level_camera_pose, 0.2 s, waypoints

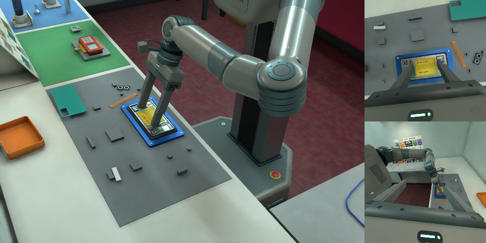R -166 412 1205, 64 37 -68, -77 27 -58, 128. L -70 722 918, -31 93 -18, -50 0 86, 78. Base. Camera 754, 2 63 77, 100 -4 0
R459603551564537432423527442128 L482681480469593482450500586078 B500500500

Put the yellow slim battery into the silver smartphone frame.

L479677483470593481446500584078
